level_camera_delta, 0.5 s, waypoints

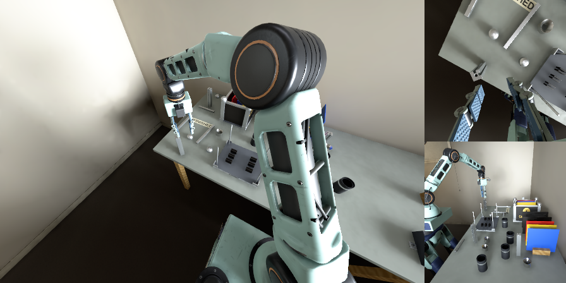R -129 489 444, 0 100 0, 95 0 31, 52. Base. Head 28 52. Camera 698, 0 79 62, 100 0 0

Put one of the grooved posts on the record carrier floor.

R457514513501486501500 B500500500
